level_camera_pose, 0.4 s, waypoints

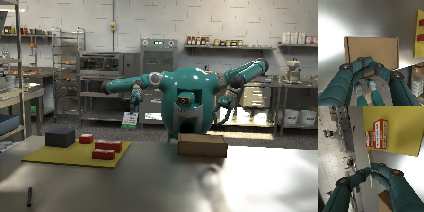R -138 346 1651, -9 54 -84, 6 84 54, 0, tips 0 -8 145, 12 5 146, -12 6 145. L 314 367 1573, -41 90 -14, -91 -39 16, 0, tips 0 4 145, 12 -4 146, -12 -5 146. Base. Camera 530, 1 18 98, 100 -3 0
R466587663491554416506584554000t500500500i500500500m500500500 L579592643459590486409461516000t500500500i500500500m500500500 B500500500

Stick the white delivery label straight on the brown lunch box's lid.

R491587660492554416506584554000t500510495i500494497m500495499 L579592643458590486410461516000t500498499i500502499m500502500
